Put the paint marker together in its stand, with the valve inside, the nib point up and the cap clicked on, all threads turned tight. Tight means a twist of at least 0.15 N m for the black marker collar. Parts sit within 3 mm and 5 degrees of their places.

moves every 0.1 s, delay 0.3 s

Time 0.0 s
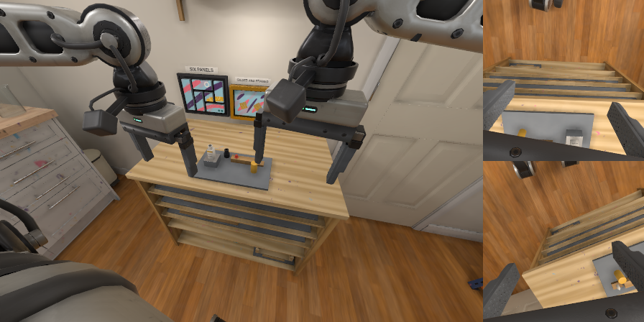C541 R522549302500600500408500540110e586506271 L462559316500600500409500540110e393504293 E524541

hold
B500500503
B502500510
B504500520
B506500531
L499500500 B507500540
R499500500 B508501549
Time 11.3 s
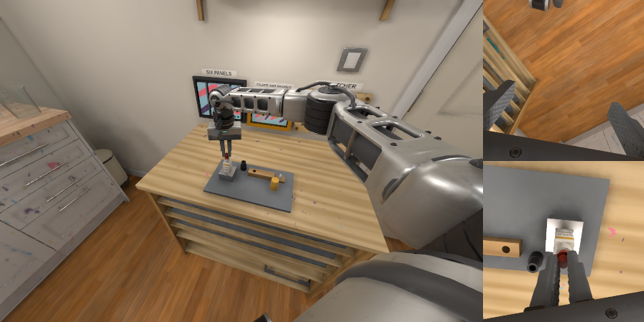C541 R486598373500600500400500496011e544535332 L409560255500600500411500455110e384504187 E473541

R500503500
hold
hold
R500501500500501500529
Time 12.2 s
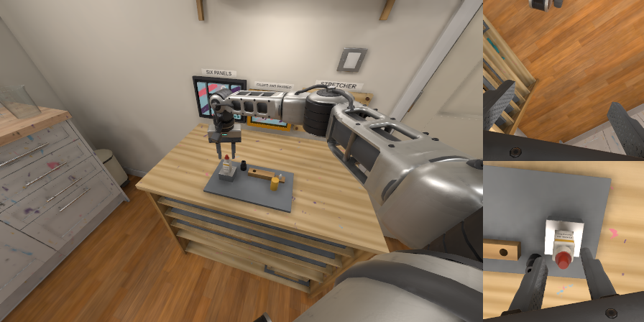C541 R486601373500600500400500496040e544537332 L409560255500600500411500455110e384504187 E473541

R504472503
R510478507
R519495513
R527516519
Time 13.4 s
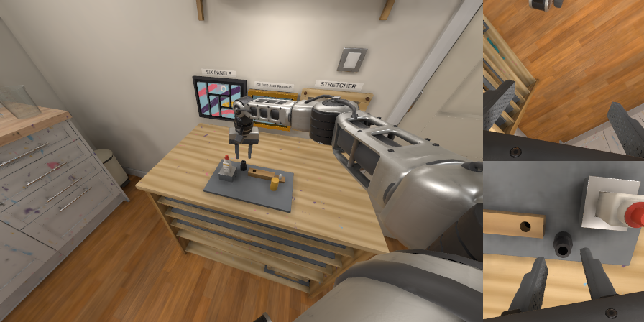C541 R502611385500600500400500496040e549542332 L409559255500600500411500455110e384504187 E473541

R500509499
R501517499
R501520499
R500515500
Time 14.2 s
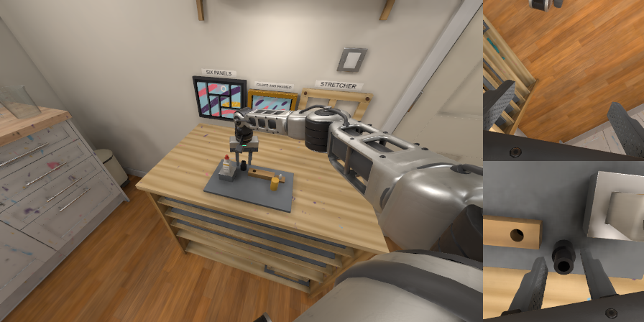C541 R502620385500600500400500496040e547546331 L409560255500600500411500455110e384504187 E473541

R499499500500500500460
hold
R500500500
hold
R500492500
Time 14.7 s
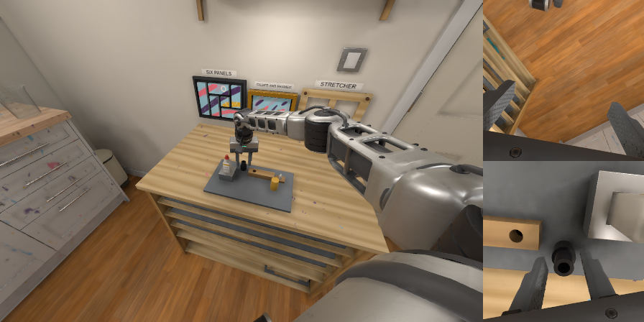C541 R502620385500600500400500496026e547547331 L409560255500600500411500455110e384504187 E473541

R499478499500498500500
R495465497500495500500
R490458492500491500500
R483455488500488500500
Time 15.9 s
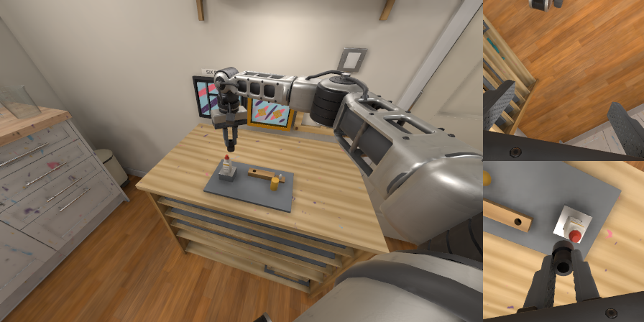C541 R489586375500600500407500464020e547531332 L409560255500600500411500455110e384504187 E473541

hold
hold
hold
R500507501
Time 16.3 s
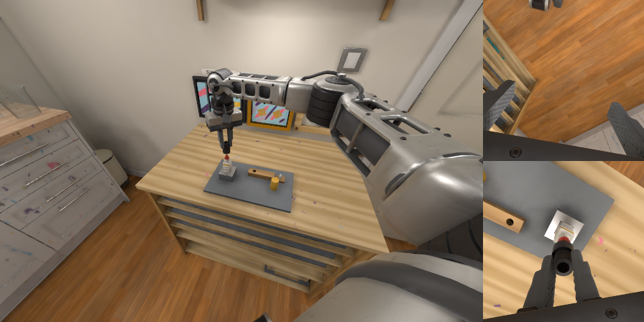C541 R486588373500600500409500458020e545531332 L409560255500600500411500455110e384504187 E473541

R500514501
R500516500
R500513500
R500510500
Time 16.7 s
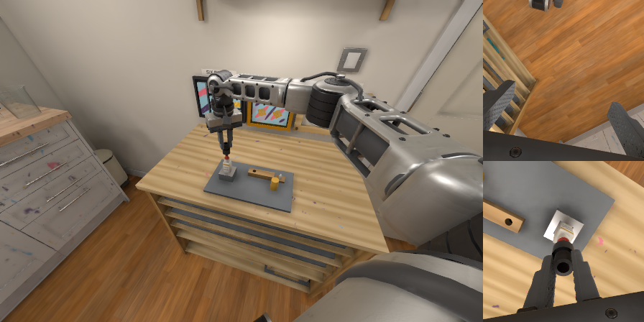C541 R486589373500600501409500458020e545532332 L409560255500600500411500455110e384504187 E473541

R500509500
R500508500
R500507500
R500504500
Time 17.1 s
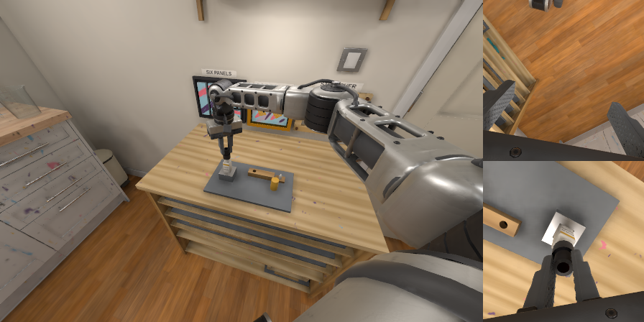C541 R486595373500600500409500458020e545535332 L409560255500600500411500455110e384504187 E473541

hold
hold
R500501500499523500500
R500501500499546500500
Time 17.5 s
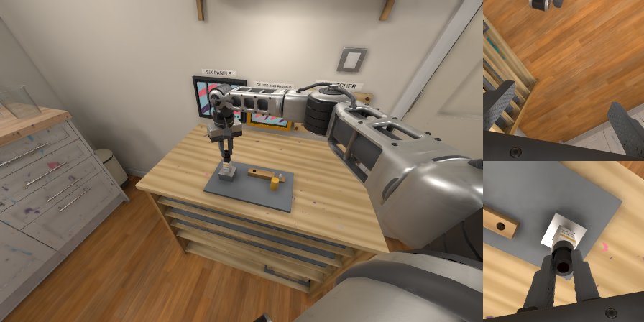C541 R486598373500600501409500458020e545536332 L409560255500600500411500455110e384504187 E473541

R500502500500556500500
R500502500500557500500e500497500
R500502500500557500500
R500502500500556500500
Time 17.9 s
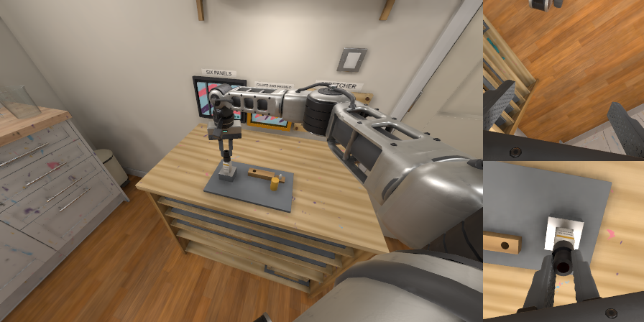C541 R486598373500600500400500500020e544536332 L409560255500600500411500455110e384504187 E473541

R500502500500556500500
R500502500500556501500
R500502500500557500500
R500502500500557500500
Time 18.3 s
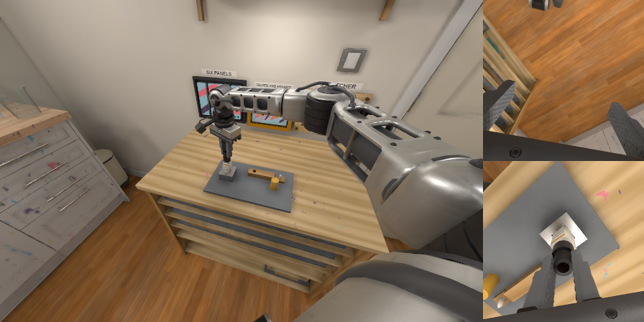C541 R486598373500600500433500574020e544535332 L409560255500600500411500455110e384504187 E473541

R500502500500556500500
R500502500500556500500
R500502500500557500500
R500502500500557500500
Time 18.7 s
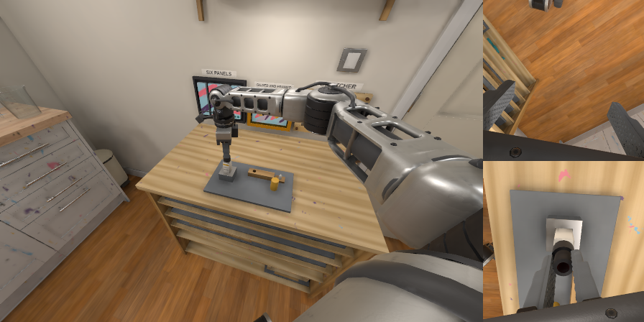C541 R486598373500600500510500599020e544536332 L409560255500600500411500455110e384504187 E473541

R500502500500556500500
R500502500500556500500
R500502501500557500500e500497500
R500502501500557500500
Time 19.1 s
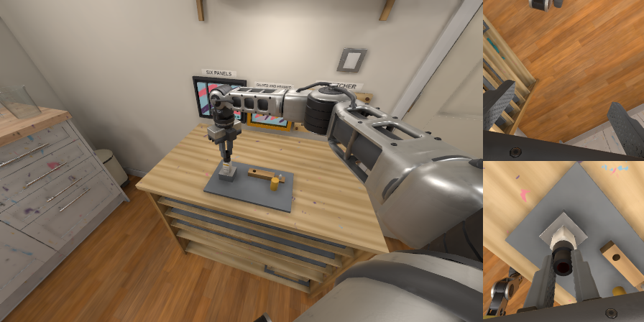C541 R486598373500600500581500559020e545536332 L409560255500600500411500455110e384504187 E473541

R500502501500557500500
R500502501500556500500
R500502501500556500500
R500502500500557500500
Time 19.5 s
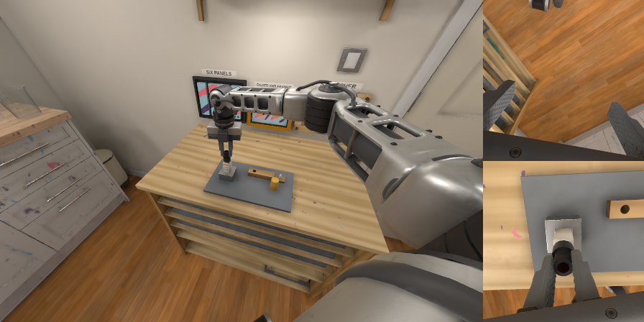C541 R486598373500600500598500480020e545535332 L409560255500600500411500455110e384504187 E473541

R500502500500557500500
R500502501500553500500
R500501501500533500500
R500501500500512500500
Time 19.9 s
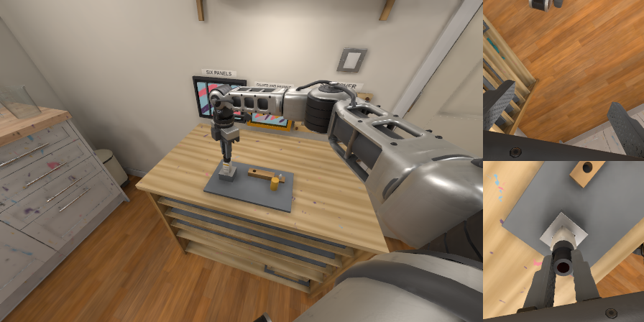C541 R486598373500600500550500414020e544535332 L409560255500600500411500455110e384504187 E473541

hold
hold
R500501501500498500518
R500502501500493500500
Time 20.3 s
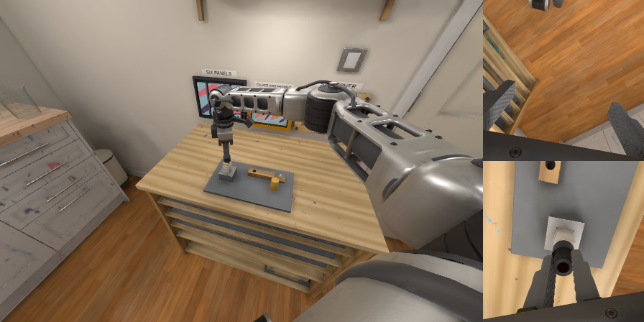C541 R486598373500600500513500401020e544535332 L409560255500600500411500455110e384504187 E473541

R500502500500474500500
R500501500500455500500
R500502500500444500500
R500503500500440500500
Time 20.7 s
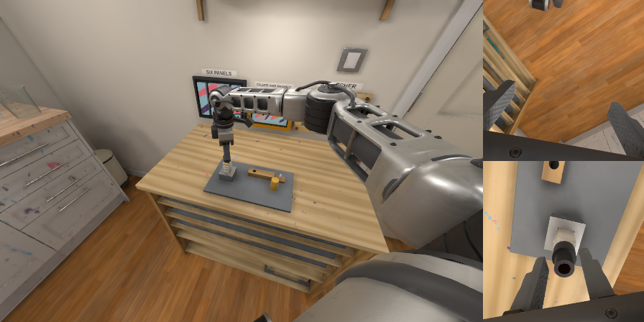C541 R486599373500600500521500402038e544535332 L409560255500600500411500455110e384504187 E473541

R500502500500439500500
R500502500500440500500
R500502500500440500500
R500502500500439500500
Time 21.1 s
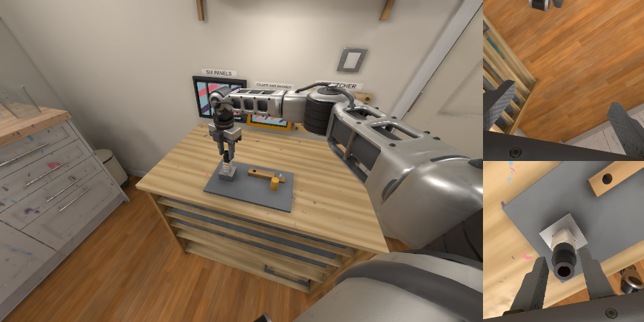C541 R486599373500600500586500450038e544536332 L409560255500600500411500455110e384504187 E473541

R500502500500439500500
R500502500500439500500
R500502500500440501500
R500503500500440501500
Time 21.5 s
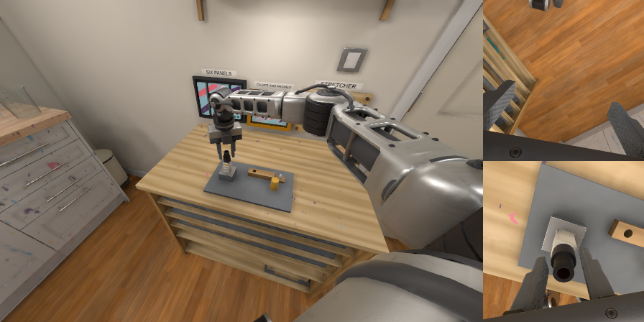C541 R486600373500600500597500525038e544537332 L409560255500600500411500455110e384504187 E473541

R500503500500439500500e499497500
R500502500500439500500
R500501500500440500500
R500502500500440500500
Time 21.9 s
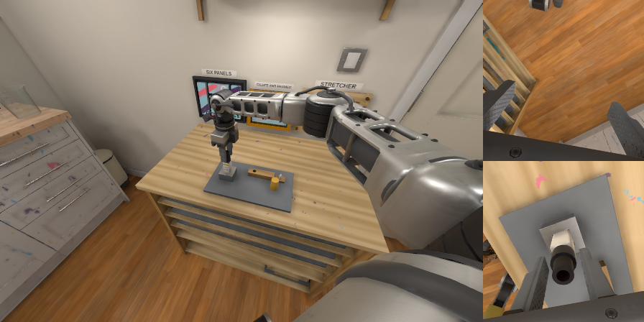C541 R486601373500600500530500595038e544537332 L409560255500600500411500455110e384504187 E473541

R500503500500439500500
R500503500500439500500
R500501500500439500500
R500500500500439500500
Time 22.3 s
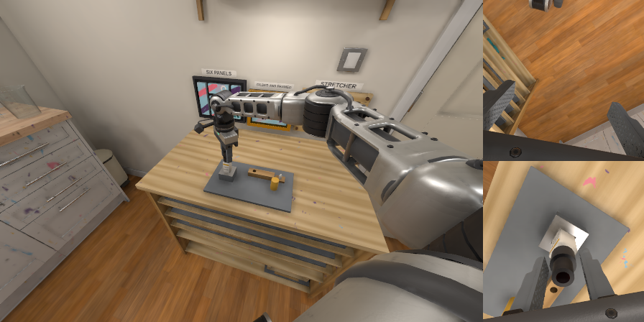C541 R486602373500600500444500583038e544537332 L409559255500600500411500455110e384504187 E473541

R500500500500440500500
R500500500500444500500
R500500500500464500500
hold
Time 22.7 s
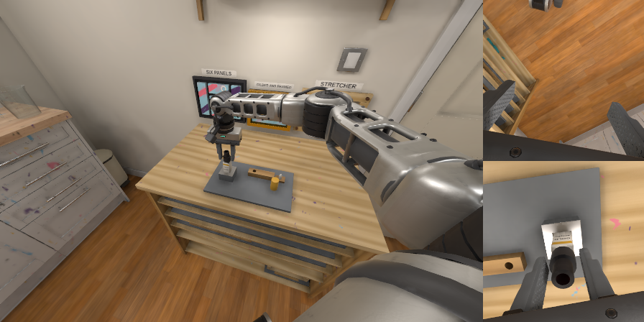C541 R486603373500600500400500508038e544538332 L409559255500600500411500455110e384504187 E473541

R500500500500498500500
hold
hold
R500500500500502500462
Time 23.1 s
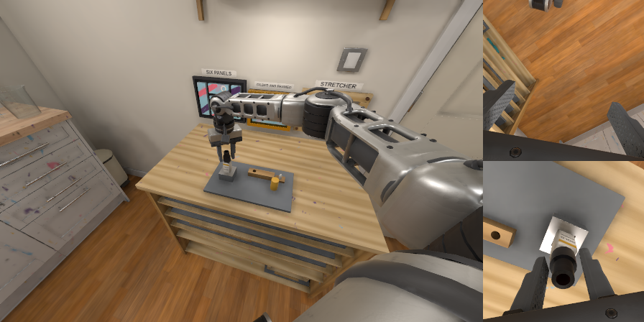C541 R486603373500600500406500466038e544538332 L409559255500600500411500455110e384504187 E473541

R500500500500507500500
R500500500500524500500
R500500500500542500500
R500500500500552500500
R500500500500555500500
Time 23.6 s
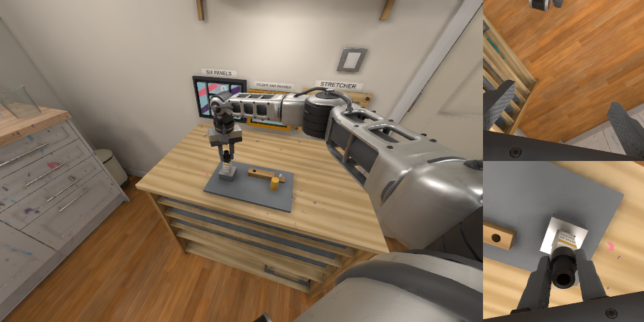C541 R486603373500600500403500474028e544538332 L409559255500600500411500455110e384504187 E473541

R500500500500556500500
R500500500500557500500
R500500500500557500500
R500500500500557500500e500497500
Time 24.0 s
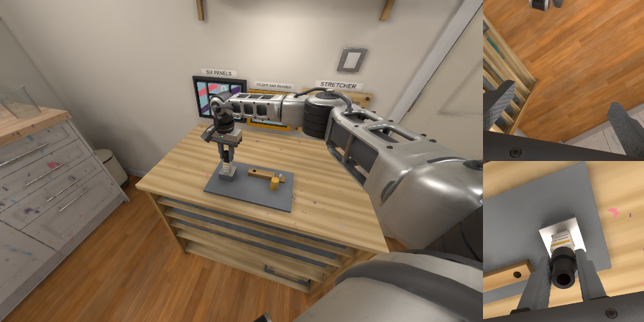C541 R486603373500600500408500538028e544538332 L409559255500600500411500455110e384504187 E473541

R500500500500556500500
R500500500500556500500
R500500500500557500500
R500500500500557500500
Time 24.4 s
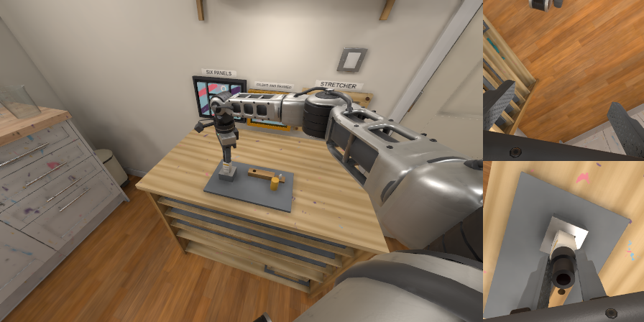C541 R486603373500600500477500597028e544538332 L409559255500600500411500455110e384504187 E473541

R500500500500556500500
R500500500500556500500
R500500500500557500500
R500500500500557500500
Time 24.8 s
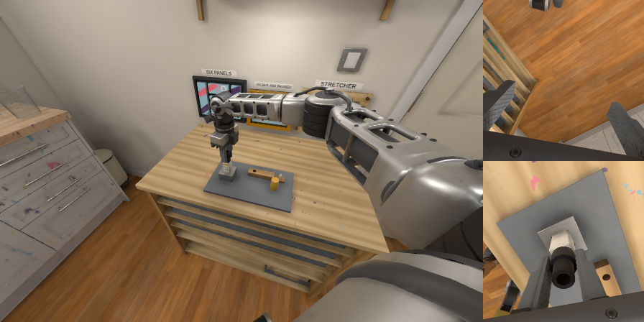C541 R486603373500600500557500582028e544538332 L409559255500600500411500455110e384504187 E473541

R500500500500556500500
R500500500500556500500
R500500501500557500500e500497500
R500500501500557500500
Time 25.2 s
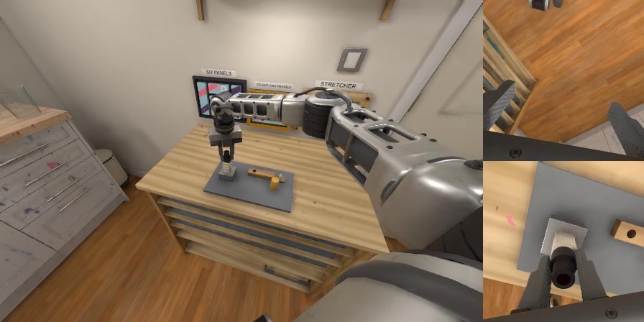C541 R486603373500600500599500513028e544538332 L409559255500600500411500455110e384504187 E473541

R500500500500557500500
R500500500501556500500
R500500500501556500500
R500500501500553500500
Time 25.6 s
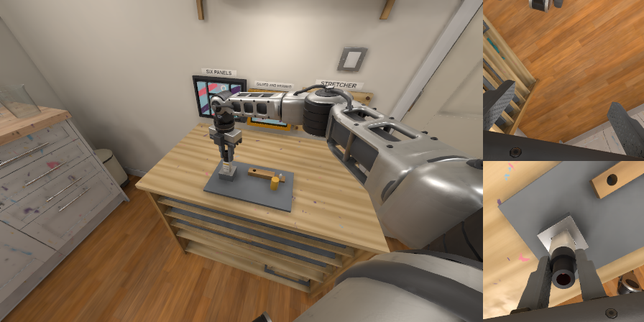C541 R486602373500600499576500435028e544537332 L409559255500600500411500455110e384503187 E473541

R500500501500534500500
hold
hold
hold
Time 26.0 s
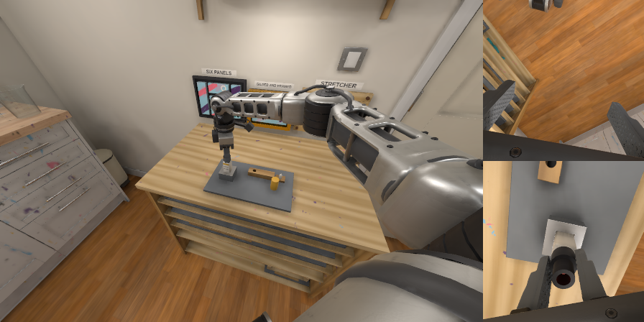C541 R486602373500600500509500400028e544537332 L409559255500600500411500455110e384503187 E473541

R500500501500498500510
R500500501500493500500
R500500500501475500500
R499500499501455500500
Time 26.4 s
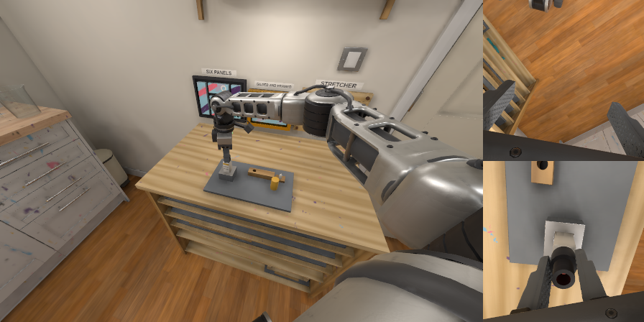C541 R486602373500600500505500400028e544537332 L409559255500600500411500455110e384503187 E473541

R500500500500444500500
R500501500500441500500
R500501500500440500500
R500500500500439500500
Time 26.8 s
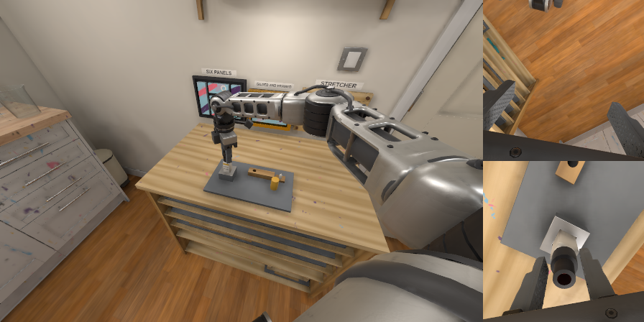C541 R486602373500600500549500413038e544537332 L409559255500600500411500455110e384503187 E473541

R500500500500439500500
R500500500500439500500
R500500500500439500500
R500500500500439500500e499498500
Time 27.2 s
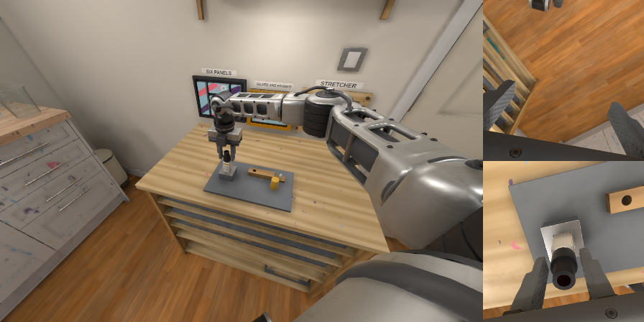C541 R486602373500600500599500484038e544537332 L409559255500600500411500455110e384503187 E473541

R500500500500440500500
R500500500500440500500
R500500499500439500500
R500500500500439500500
